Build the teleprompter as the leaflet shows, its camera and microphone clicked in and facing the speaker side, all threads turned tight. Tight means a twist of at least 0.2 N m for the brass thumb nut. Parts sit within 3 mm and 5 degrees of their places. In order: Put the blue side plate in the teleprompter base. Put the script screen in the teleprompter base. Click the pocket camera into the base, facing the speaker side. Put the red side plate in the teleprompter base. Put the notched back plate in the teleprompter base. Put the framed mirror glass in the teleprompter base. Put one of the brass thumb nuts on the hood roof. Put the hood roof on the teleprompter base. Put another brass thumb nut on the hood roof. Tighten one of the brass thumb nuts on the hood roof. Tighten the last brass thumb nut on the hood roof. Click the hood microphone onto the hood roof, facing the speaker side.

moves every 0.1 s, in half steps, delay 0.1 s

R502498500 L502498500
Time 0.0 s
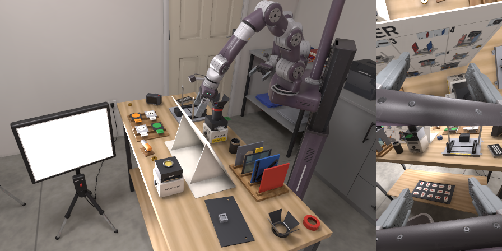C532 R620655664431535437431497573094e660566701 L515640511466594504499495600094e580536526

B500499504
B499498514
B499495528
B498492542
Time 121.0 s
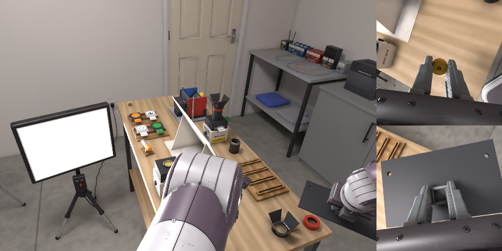C532 R612636371530582549585500448028e591532302 L532657382517582555551540424024e506558307

B517431547
B517428549
B518428549
B518427550
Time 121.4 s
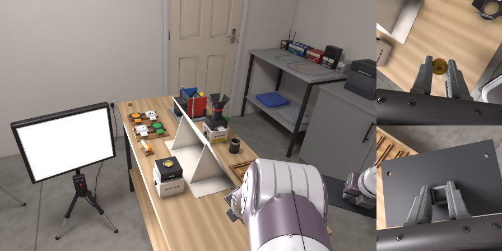C532 R625636383522582552592500460028e614532312 L544658383509582557561540432024e529558305

B518426550
B518425551
B519425551
B519424552
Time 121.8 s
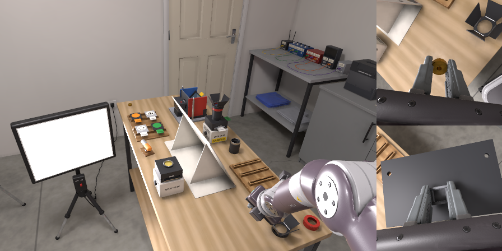C532 R638636397514582555597501474028e637532326 L558657386500582557571541442024e554558306

B519426551
B518426551
B518426550
B518426551
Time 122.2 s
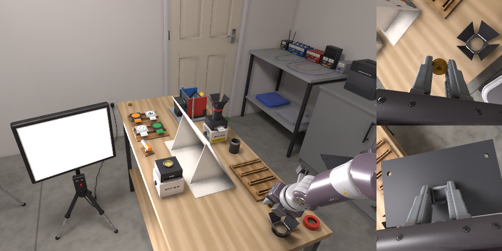C532 R649636414506582557599501489028e658532343 L571657391491582556579541453024e580558311

B518429549
B517430548
B517430547
B517432546
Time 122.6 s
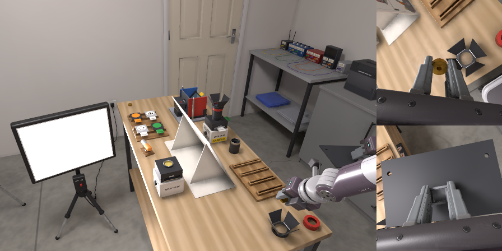C532 R657636434496582557600501506028e680532368 L584658398482582554585540467024e609558322

B516435544
B515437543
B514440542
B514442540
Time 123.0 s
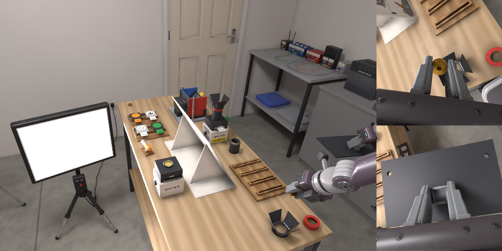C532 R661636450489582556598501519028e692532388 L594657405475582552589541478024e627558333

B513445537
B512448535
B511451533
B511453532
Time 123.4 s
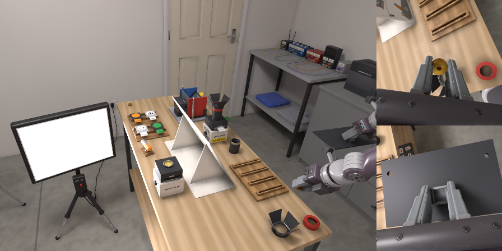C532 R663636464483582554596501529028e701532405 L601658412470582549591541487024e642558344

B510458529
B508462526
B507466523
B507469521
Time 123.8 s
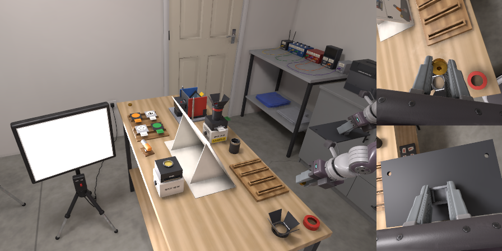C532 R663636473479582553593501536028e705532416 L605658417467582546591541494024e650558351

B506473519
B505477516
B504482512
B503486509
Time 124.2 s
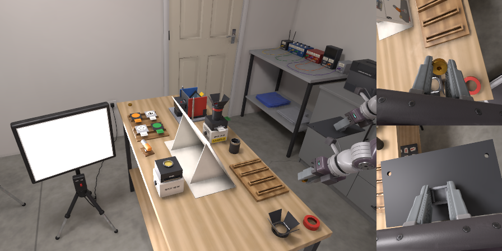C532 R663636481476582552591501541028e708532427 L608658421464582544591541499024e657558358

B502490507
B501494504
hold
B500498501
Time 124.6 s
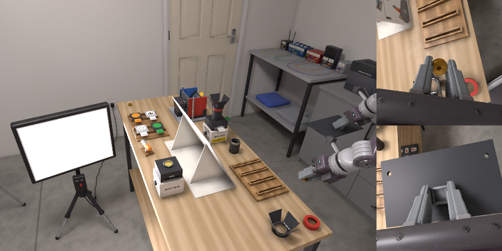C532 R663636482476582551591501542028e709532429 L609658422463582544591541500024e659558360

B501494504
B502490507
B503486509
B503483510
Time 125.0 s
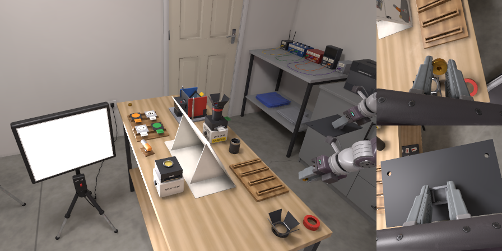C532 R662636484475582551590500544028e709532432 L609658423463582543591540502024e661558362

B503480513
B504477515
B505473518
B506470520
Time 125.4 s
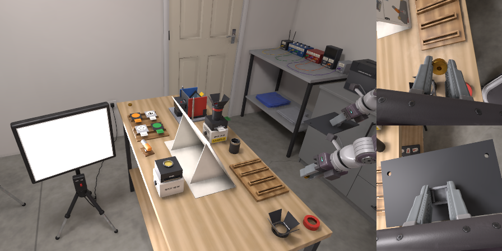C532 R662636489473582550588500547028e711532438 L612657426461582542591540505024e665558366

B506467522
B507464523
B508460526
B508458527
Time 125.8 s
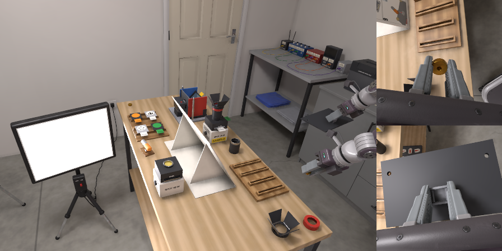C532 R662636497470582548585500553028e713532449 L615658431459582539591540511024e672558375

B509454530
B509451532
B510449534
B511447535
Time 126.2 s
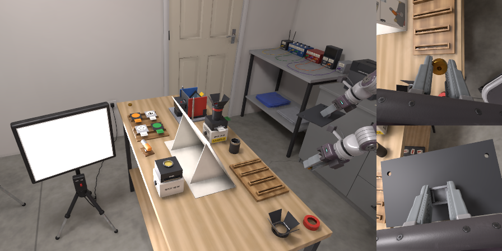C532 R660636509466582545580500560028e716532465 L620658439455582535589540519024e681558388

B512443537
B512441538
B512439540
B513438541
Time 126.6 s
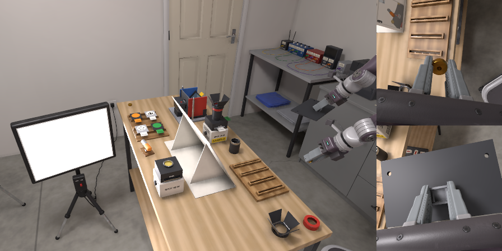C532 R656636525460582541572500570028e716532491 L624658450451582530586540531024e692558409

B513436542
B514434543
B514432544
B515431545
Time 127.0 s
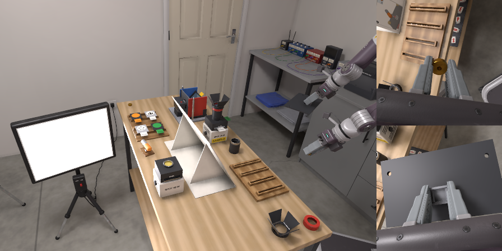C532 R650636539456582536564500577028e715532509 L628657461448582524582541540024e699558425

B515428547
B516428547
B516427548
B516425549
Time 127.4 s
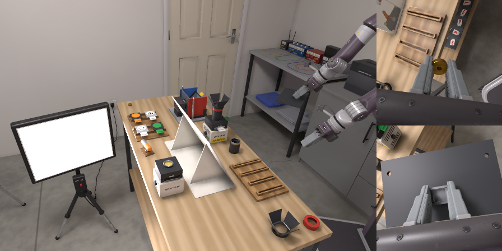C532 R640636557451582529551501586028e708532540 L630657476445582515575541552024e706558455

B516425549
B516423550
B516424550
B517423551
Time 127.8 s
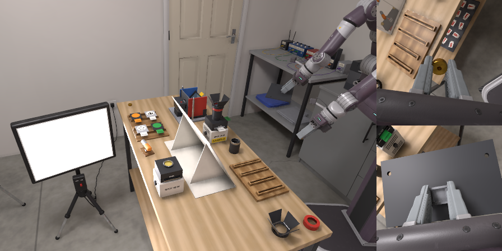C532 R630636570448582522539501592028e700532559 L630657489443582508568541561024e708558474

B517423551
B517423550
B516423550
B517423550
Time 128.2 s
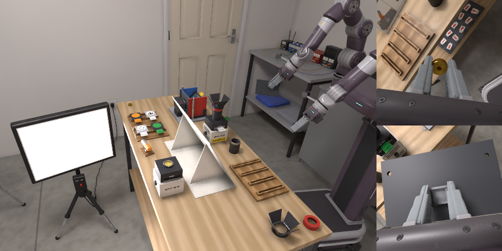C532 R614636586445582513523500597028e683532589 L627657506443582499556541572024e707558507

B516424550
B516424550
B516426549
B516428548
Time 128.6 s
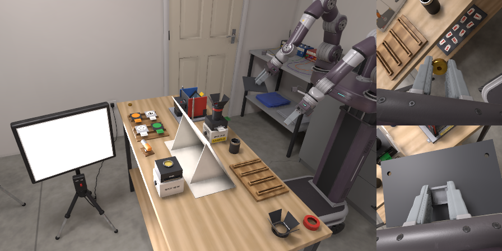C532 R600636596443582506511501599028e671532606 L624657518444582491547541579024e703558527

B516427548
B515429546
B514430545
B514432544
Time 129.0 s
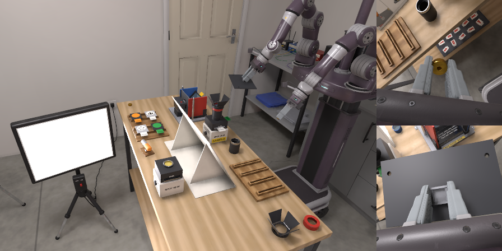C532 R583636604443582498497501600028e652532624 L618657531445582483535541584024e695558551

B514433544
B514436542
B513437542
B512440540
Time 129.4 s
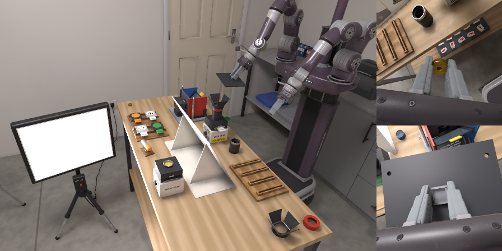C532 R565636610444582489482501598028e628532641 L610657543448582476523541588024e682558576

B512441538
B512443537
B511447535
B510450533
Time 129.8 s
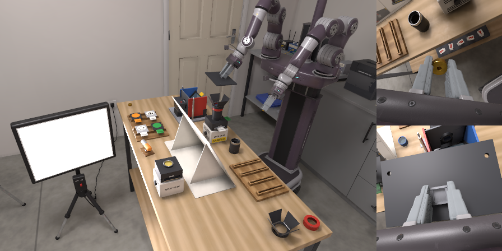C532 R553636613446582484473501596028e614532649 L604657550451582471514541590024e674558588

B509452531
B509454530
B509457528
B508460526
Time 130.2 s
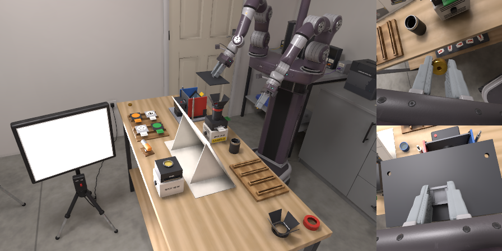C532 R541636614447582479464501593028e598532656 L598657556454582466506541591024e663558601

B507464524
B506466522
B505470520
B505473517
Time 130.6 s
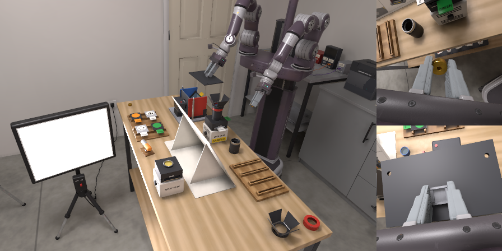C532 R531636615449582476458501591028e585532661 L592658561456582463499541591024e654558611

B505476516
B504479513
B503483511
B502487509
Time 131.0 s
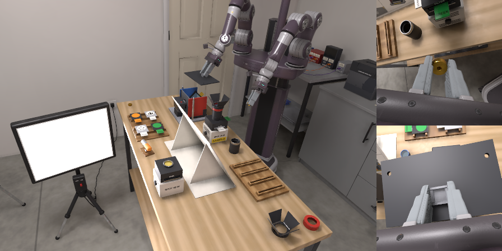C532 R525636615450582473454501589028e577532663 L588658563458582461495541591024e648558616

B502490507
B501494504
hold
hold
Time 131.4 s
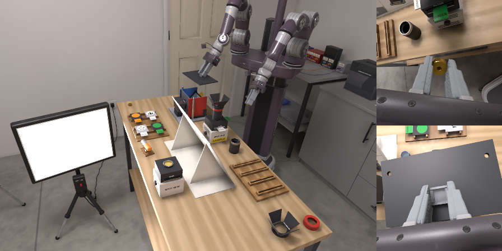C532 R523636615450582472452501588028e573532664 L587657564459582461494541591024e645558619

hold
R501504490
R498512478500504500500
R495522460500506500500
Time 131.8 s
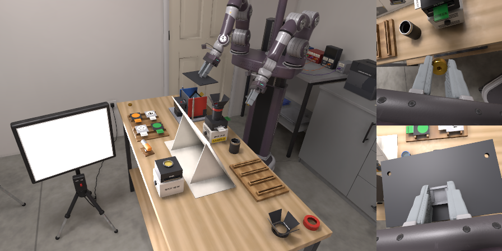C532 R524637612450582473453500588028e572533661 L588657564458582461494541591024e645558619

R492528442500508502500
R491534432500508502500
R491534430498508502500
R493534434498508502500
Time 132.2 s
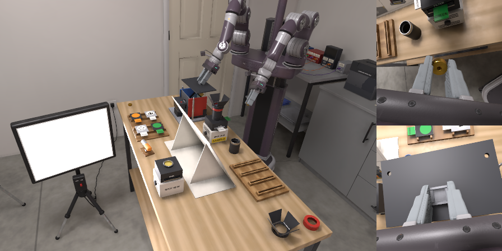C532 R521644600448582477458499591028e570539651 L587658564459582461494541591024e645558619

R494530440498508500500
R495522454
R498512470498502502500
R499504488
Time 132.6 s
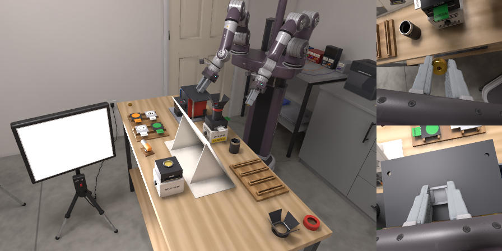C532 R519651588447582479463500593028e568549640 L587658564459582461494540591024e645558619

hold
R502496502
hold
hold
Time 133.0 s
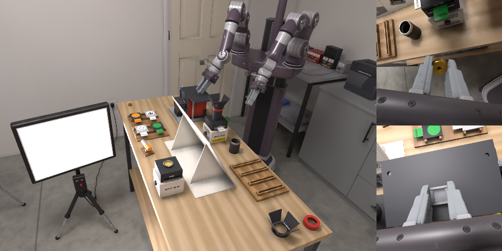C532 R519651588446582479463500593028e568549639 L587658564458582461494541591024e646558619

R500498502
hold
hold
R500496502
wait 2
R500498502
hold
R501498508
R499498520
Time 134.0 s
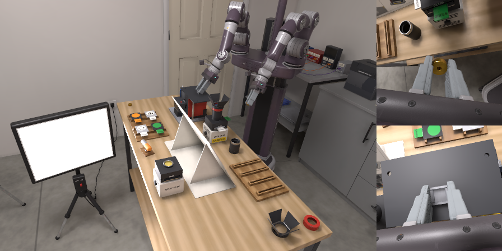C532 R519651588446582479463500593028e568549640 L587658564459582461494540591024e645558619

R497500536
R494500557
R493502569
R494502577500502498500
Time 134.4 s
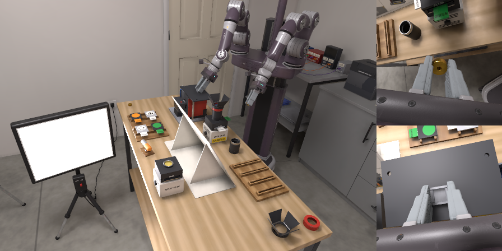C532 R518651595446582478463500593028e567548643 L587658564458582461494540591024e646558619

R493506575
R491508569
R492512553
R496512532
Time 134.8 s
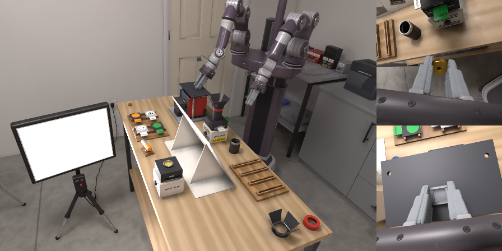C532 R517653610447582479463501593028e566545651 L587658564458582461494540591024e645558619

R499510518
R499504508
hold
hold
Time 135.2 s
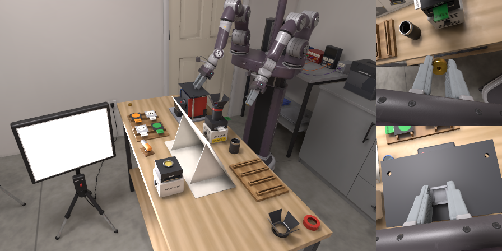C532 R516655614447582479463500593028e565547653 L587658564459582461494540591024e645558619

R502498502
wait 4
R504498502
hold
hold
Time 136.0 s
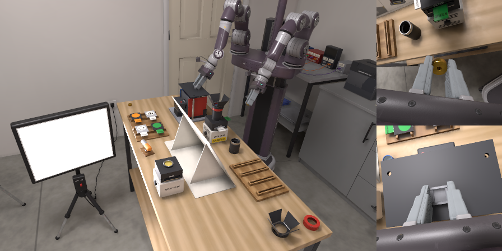C532 R516655614447582479463500593028e565547653 L587658564459582461494541591024e645558619

hold
R500498502500498500500
hold
R498500502
R498504502
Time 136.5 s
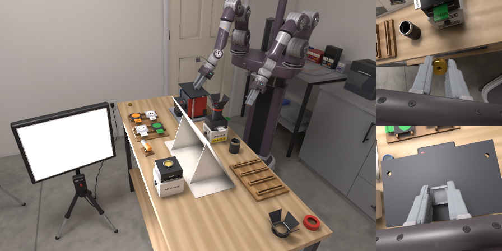C532 R516656614448582479463500593028e565547653 L587658564459582461494541591024e645558619

R500508502
R502510502
R502512502
R502514502
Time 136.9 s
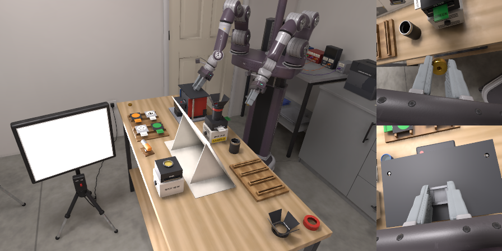C532 R516658614448582479463500593028e564549652 L587658564459582461494541591024e645558619

R502512502
R502510502
hold
R502500502
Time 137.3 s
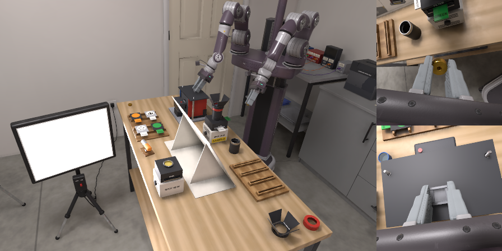C532 R516661614447582479463500593028e563551652 L587658564459582461494540591024e645558619

hold
hold
R500500502500500500518
hold
hold
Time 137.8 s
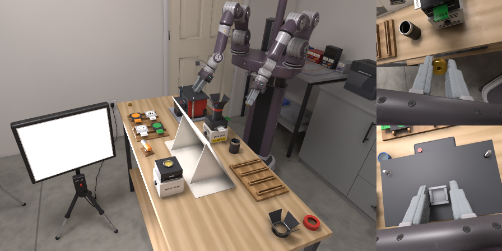C532 R516661615447582479463500593046e563551652 L587658564458582461494541591024e645558619

hold
R504496502
R508488503
R517474507
R525462512
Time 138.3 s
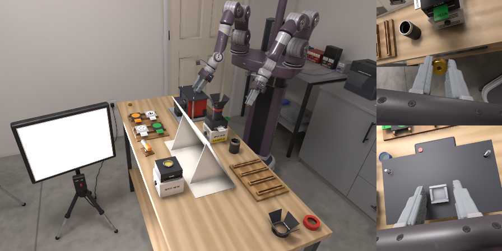C532 R517659615447582479463500593046e564550652 L587658564459582461494540591024e645558619

R525460512
R521468511
R513480507
hold
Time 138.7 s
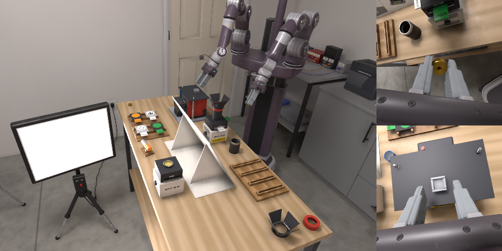C532 R521652617447582478463500593046e568544656 L588657564458582461494541591024e645558619

R502498502
hold
hold
B499498501
B497493505
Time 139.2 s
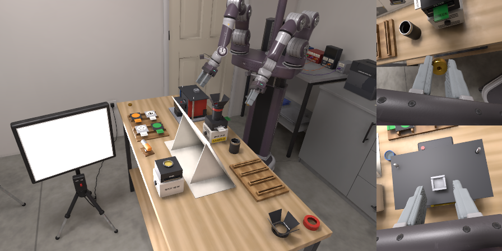C532 R522652617447582479463500593046e569543656 L587658564459582461494541591024e645558619

B493486510
B489478516
B486471521
B482463526
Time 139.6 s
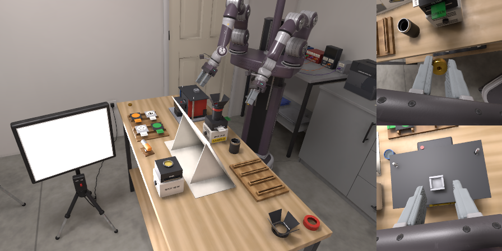C532 R521652618448582478460500592046e567543660 L588658568459582460491540591024e645558624

B480458530
B477452535
B475447538
B473443541
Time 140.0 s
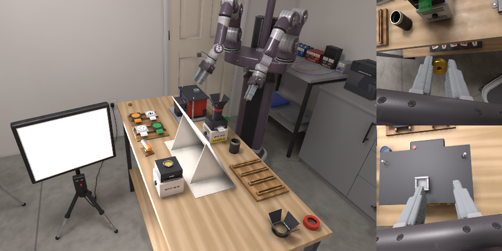C532 R518652626450582473452500588046e560543671 L589658582463582456483540590024e640558642

B472439544
B471437545
B470434547
B470434547
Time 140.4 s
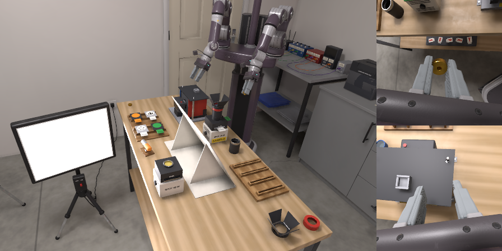C532 R512652636454582467442500581046e548543685 L589658601469582452472540587024e632558668

B470433548
B470435547
B471438545
B472441542
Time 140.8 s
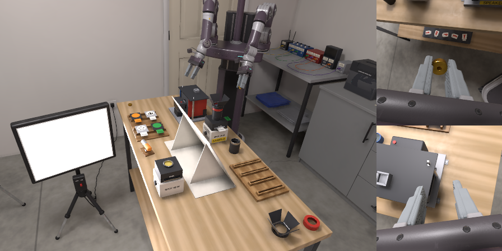C532 R504652646459582461431500572046e534543700 L585657622476582448460541582024e619558694

B474444539
B476449537
B479455533
B482461528
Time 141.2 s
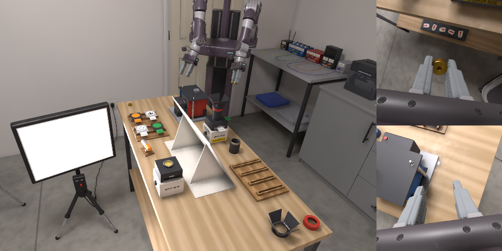C532 R497652654464582456423500563046e519543710 L580657640483582445451541577024e604558715

B485467524
B487474519
B490481513
B494489508
